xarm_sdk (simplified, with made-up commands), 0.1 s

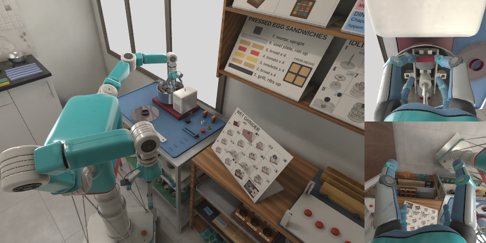R 315 -366 395, 0 0 -100, 0 100 0, 126, tips 0 -73 123, 72 0 123, 0 72 123, -72 0 123. L 431 642 171, 9 -12 -99, -13 -99 10, 60, tips 0 31 124, 31 0 123, 0 -43 123, -43 0 123. Base. Camera 384 -833 1035, 5 78 -63, 100 -7 0
right.set_servo_cartesian([314.8, -366.4, 395.2, 180.0, -0.1, -179.9])
right.set_gripper_position(850)
right.move_thumb(0.0, -72.6, 123.2)
right.move_index(72.4, 0.0, 123.3)
right.move_middle(0.0, 72.4, 123.3)
right.move_ring(-72.4, 0.0, 123.3)
left.set_servo_cartesian([430.7, 642.3, 170.7, 174.0, -6.1, -7.0])
left.set_gripper_position(407)
left.move_thumb(0.0, 31.1, 123.8)
left.move_index(31.0, 0.0, 123.0)
left.move_middle(0.0, -42.7, 122.8)
left.move_ring(-42.8, 0.0, 122.9)
base.move(0.0, 0.0, 0.0)

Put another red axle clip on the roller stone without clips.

right.set_servo_cartesian([314.6, -366.7, 395.2, 180.0, -0.1, -179.9])
right.move_index(72.3, 0.0, 123.3)
right.move_ring(-72.3, 0.0, 123.3)
left.set_servo_cartesian([430.2, 643.0, 157.0, 174.2, -6.2, -7.0])
left.set_gripper_position(395)
left.move_thumb(0.0, 28.9, 123.0)
left.move_index(27.5, 0.0, 122.1)
left.move_middle(0.0, -42.5, 122.8)
left.move_ring(-42.6, 0.0, 123.0)
